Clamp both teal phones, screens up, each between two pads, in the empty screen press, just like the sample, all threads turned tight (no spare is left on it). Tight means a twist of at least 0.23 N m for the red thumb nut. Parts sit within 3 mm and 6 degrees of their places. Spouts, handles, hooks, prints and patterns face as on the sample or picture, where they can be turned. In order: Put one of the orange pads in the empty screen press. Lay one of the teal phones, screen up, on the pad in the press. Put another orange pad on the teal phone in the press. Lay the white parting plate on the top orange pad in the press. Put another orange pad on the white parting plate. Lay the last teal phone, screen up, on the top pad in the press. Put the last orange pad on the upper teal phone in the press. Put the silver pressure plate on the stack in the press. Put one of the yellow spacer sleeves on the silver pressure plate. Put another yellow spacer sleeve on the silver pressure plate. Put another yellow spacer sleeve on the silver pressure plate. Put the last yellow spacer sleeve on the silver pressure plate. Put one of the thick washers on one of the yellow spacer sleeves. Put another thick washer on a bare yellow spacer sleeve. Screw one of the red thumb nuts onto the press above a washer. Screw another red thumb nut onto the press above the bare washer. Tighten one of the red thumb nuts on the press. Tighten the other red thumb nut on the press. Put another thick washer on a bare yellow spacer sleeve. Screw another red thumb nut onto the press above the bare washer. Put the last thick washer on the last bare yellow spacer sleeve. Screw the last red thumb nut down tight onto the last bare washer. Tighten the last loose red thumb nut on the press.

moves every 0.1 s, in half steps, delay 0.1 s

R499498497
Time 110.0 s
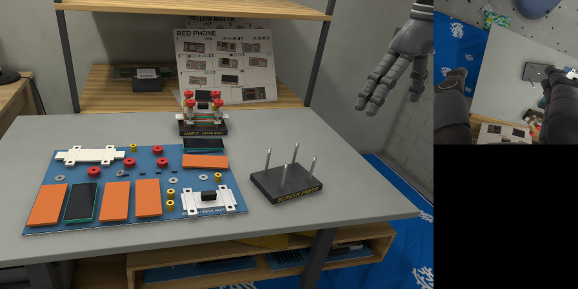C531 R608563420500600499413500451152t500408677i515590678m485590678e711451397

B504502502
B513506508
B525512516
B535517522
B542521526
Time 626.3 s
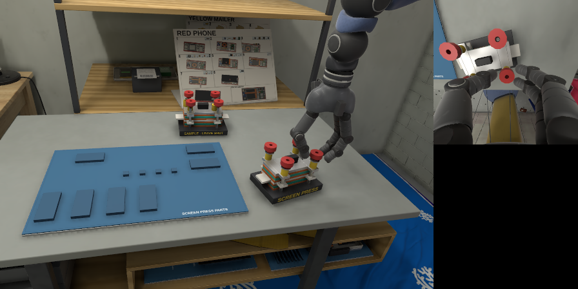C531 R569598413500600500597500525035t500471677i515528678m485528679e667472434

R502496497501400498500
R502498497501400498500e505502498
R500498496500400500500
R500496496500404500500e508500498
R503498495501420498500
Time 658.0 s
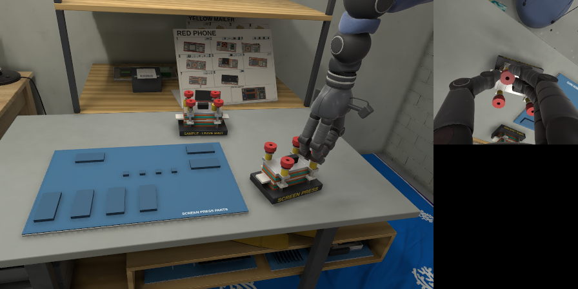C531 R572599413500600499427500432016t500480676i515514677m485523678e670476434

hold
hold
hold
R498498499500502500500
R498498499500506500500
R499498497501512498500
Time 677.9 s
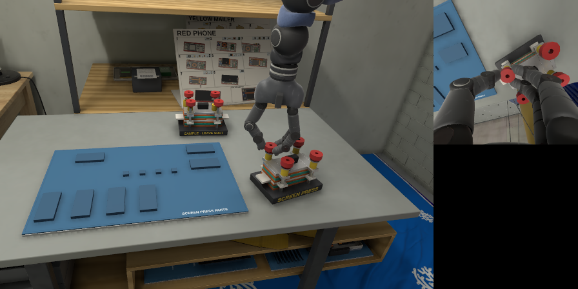C531 R541599420501600500599499485017t500480676i515520677m485519677e638470441

R500498500500466500500
R500498500502468501500
R500498500502468501500e504494497
R500498500500468500500
R500498500500468500500
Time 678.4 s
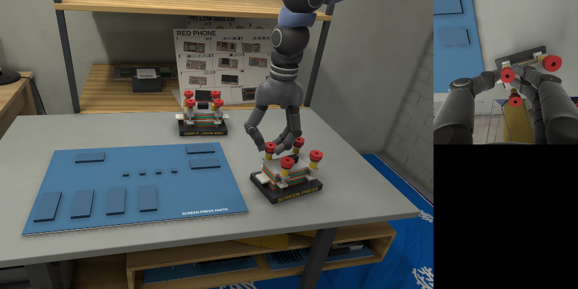C531 R541599419500600500599500514017t500480676i515520677m485519677e638470440

R500498500500468500500
R500498500500468500500
R500500500501468498500
R500500500501468498500
R500498500500468500500
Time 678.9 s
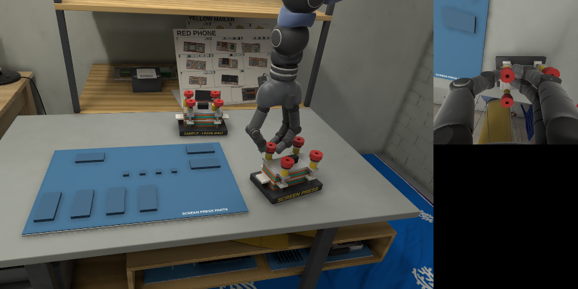C531 R542599419501600500592499540017t500480676i515520677m485519677e637469440

R500498500500468500500e505498498
R500500500500468500500
R500500500500468500500
R500498500500470500500
R500500500502470501500
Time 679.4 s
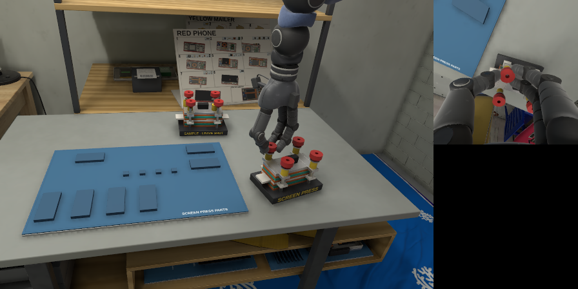C531 R542599419501600500577500564017t500480676i515520677m485519677e637468440

R500500500502468501500
R500498500500468500500e501496498
R500500500500468500500
R498500499501468498500
R500498500501468498500t500527487i500478491m500478490
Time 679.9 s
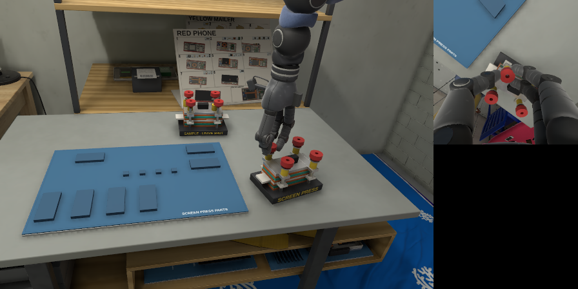C531 R542599419500600500556500583017t500480676i515520677m485519677e637467439

R500500500500470500500
R500500500500470500500
R500498500500468500500
R498498499500468500500e499496497
R498500499500468500500
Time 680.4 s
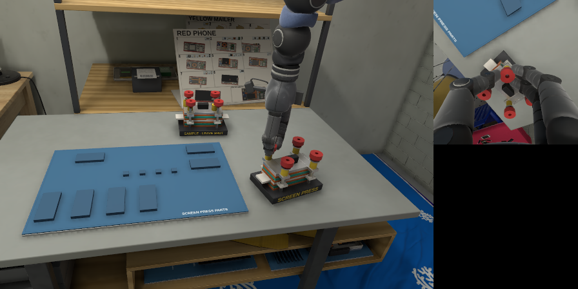C531 R542599419500600500531500595017t500480676i515520677m485519677e637466439

R498500499501468498500
R498498499501468498500
R498500499500470500500
R500500500500470500500
R501498498500468500500
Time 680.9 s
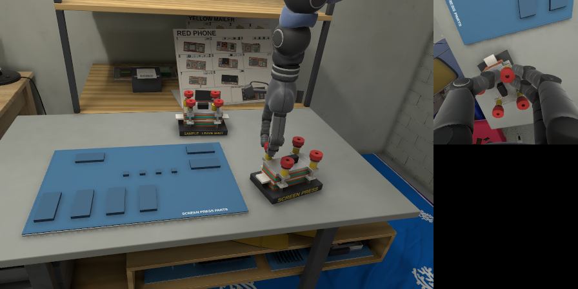C531 R542599419501600500505500600017t500480676i515520677m485519677e637465439

R499500497500470500500
R498500499500480500500
hold
hold
R498500499502512501500e498498499
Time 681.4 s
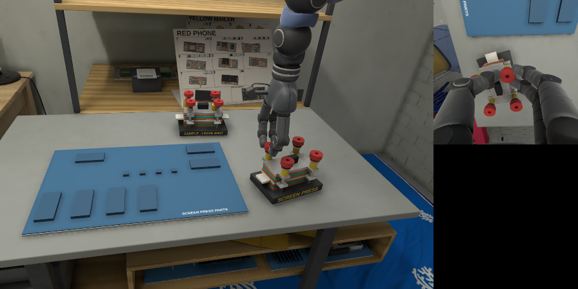C531 R542599419500600500487500599017t500480676i515520677m485519677e637465439

R497500498502528501500
R497500498500558500500
R496500500500584500500
R496500500500598500500e502516505
R496500500502604501500
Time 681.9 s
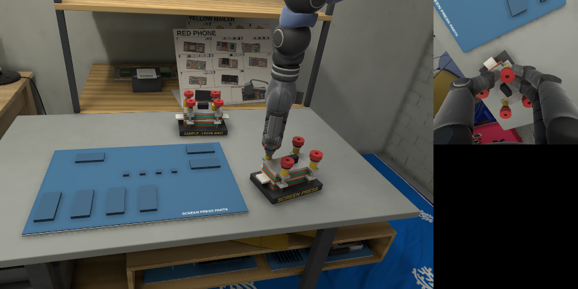C531 R542599419500600500533500594017t500480676i515520677m485519677e637466439

R497500501502604501500e504514505
R496500503500602500500
R497500501500590500500
R499500502502568501500
R499500502502542501500e503506502
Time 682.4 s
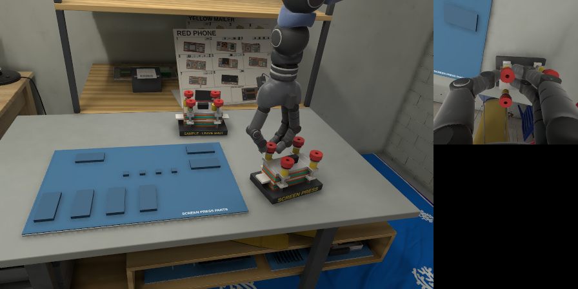C531 R542599419501600500593499537017t500480676i515520677m485519677e637469440

R500500500500520500500
hold
hold
R500500500500508500500
R500500500500516500500
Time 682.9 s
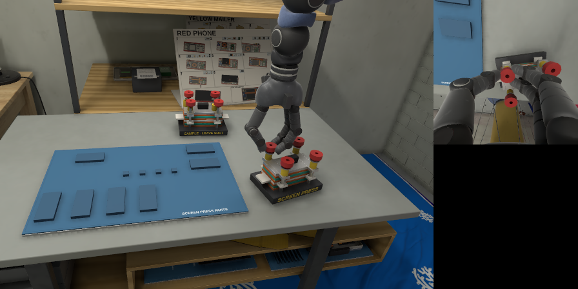C531 R541599419500600500597499525017t500480676i515520677m485519677e638469440

R500500500500524500500
R500500500502532501500
R500500500502538501500
R499500502500540500500
R499500502500540500500e502506501
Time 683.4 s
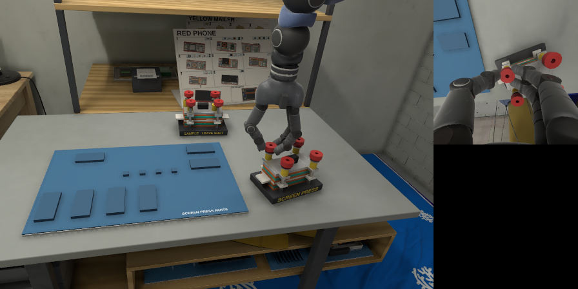C531 R541599419500600501600500500017t500480676i515520677m485519677e638470441

R502500501500538500500
R502498501500538500500
R502500501500540500500
R502500501500540500500
R502498501502540501500e504506500
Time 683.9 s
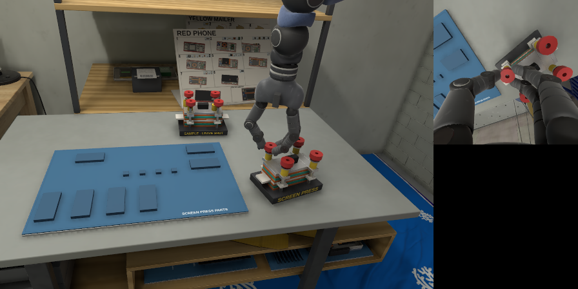C531 R541599420501600500594499466017t500480676i515520677m485519677e638471441

R502500501502538501500
R502500501500538500500
R502498501500540500500
R502500501500540500500
R502500501500540500500e502508501
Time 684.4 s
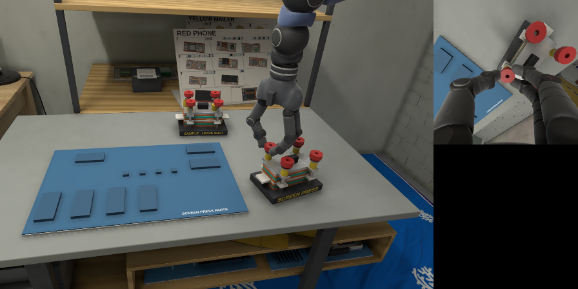C531 R542599420500600500578500437017t500480676i515520677m485519677e639472441

R503498499500540500500
R503498499502540501500
R503500499502540501500
R503498499500540500500
R503498499500540500500e504504500
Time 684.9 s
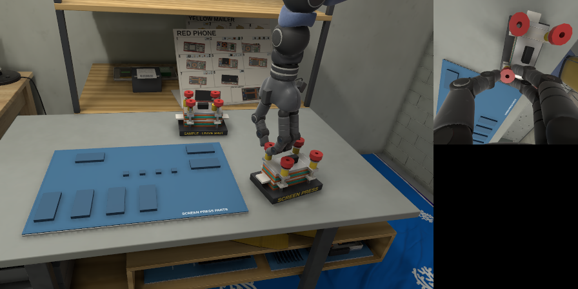C531 R542599420500600500552500415017t500480676i515520677m485519677e640474441

R503500499500538500500
R503498499501538498500
R503498499500540500500
R503500499502540501500
R503498499502540501500
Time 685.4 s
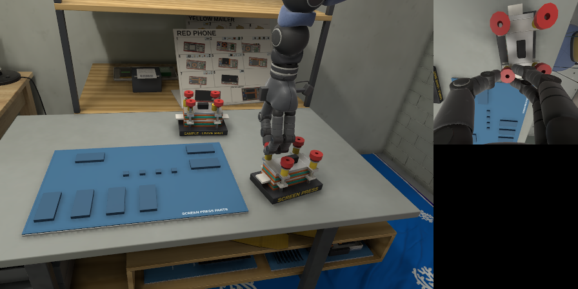C531 R542599420500600500521500402017t500480676i515520677m485519677e640474442

R503498499500538500500e504504500
R503500499500530500500
R503498499500522500500
R501498498501516498500
R501498498501516498500
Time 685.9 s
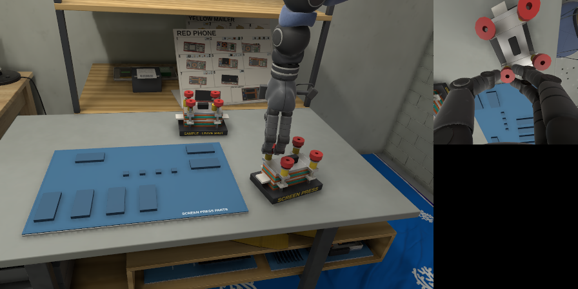C531 R542599420500600500497500400017t500480676i515520677m485519677e641475442

R501498498502516501500i500477490
R504498497502514501500
R504498497500514500500
R501498498500514500500
R501498498500514500500
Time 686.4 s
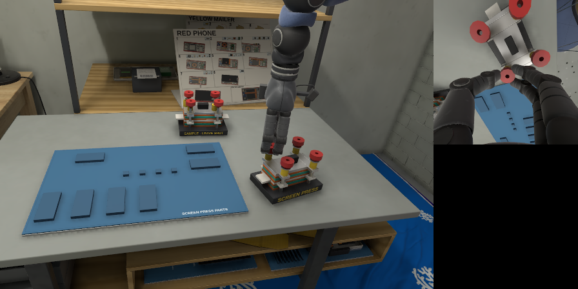C531 R542599420501600500486500401017t500480676i515520677m485519677e641475442

R499498497500500500500
hold
hold
hold
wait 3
R501498498500504500500
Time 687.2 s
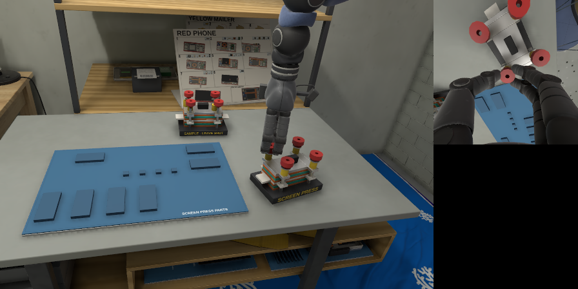C531 R542599420501600500485500401017t500480676i515520677m485519677e641476442

R501498498500510500500
R499498497502514501500
R499498497502512501500
R499498497500510500500
hold
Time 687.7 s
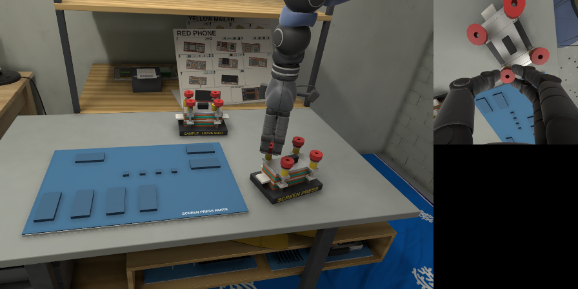C531 R542599420500600500479500402017t500480676i515519677m485520677e641476442

R499498497
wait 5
Rt500514495i500489496m500488496
R499496497t500501500i500499500m500499500
R499494497t500499500i500501500m500501500
R499494497t500498500i500503500m500502500
R499488497t500497500i500504500m500503500
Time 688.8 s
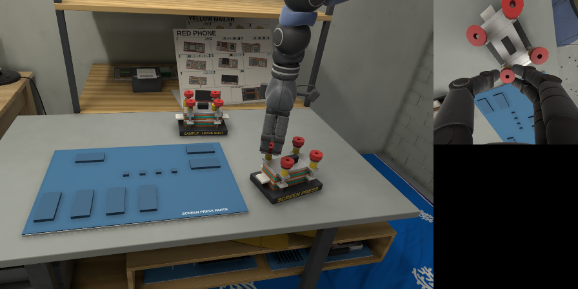C531 R543598420500600500478500403022t500477677i515521677m485522678e641476442

R497478496t500498499
R499460497
R499446497m500500499e513472489
R500436496t500498500m500501500e515466485
R500432496t500497501i500501501e512450479
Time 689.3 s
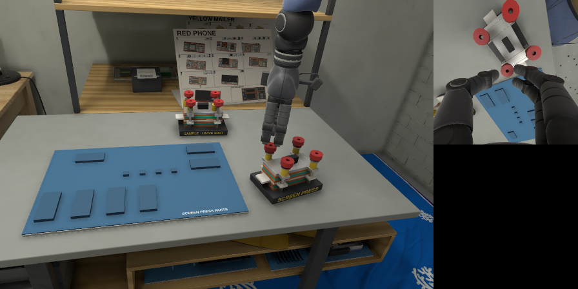C531 R542590420500600500477500403027t500475676i515524677m485524677e643472441

R499432497i500502501m500502501e510438474
R499434497502500501500e512446475
R499440497e515466481
R499446497
R499460497
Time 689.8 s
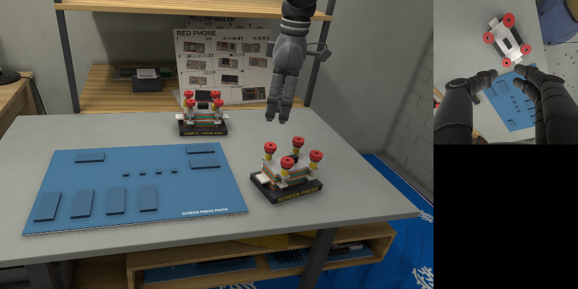C531 R542574420499600501477501403031t500473677i515526678m485526678e646459435

R499474497
R499488497
R499494497
hold
hold
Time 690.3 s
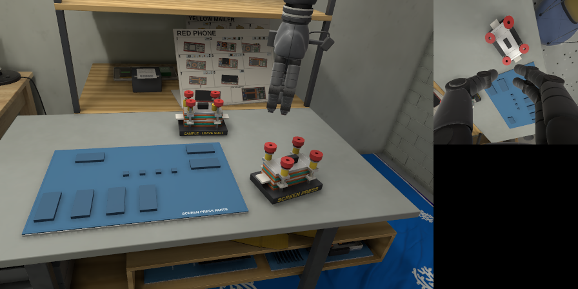C531 R542569420500600500477500403031t500473677i515526678m485526678e647457433

hold
hold
hold
hold
hold
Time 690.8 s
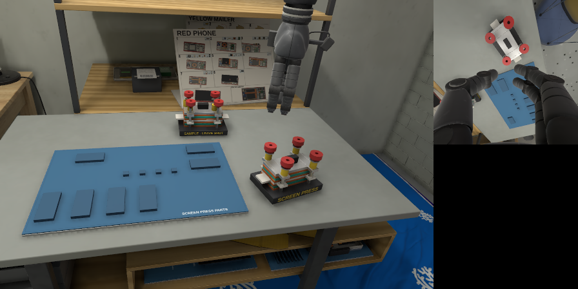C531 R542569420500600500477500403031t500473677i515526678m485526678e647457433

done
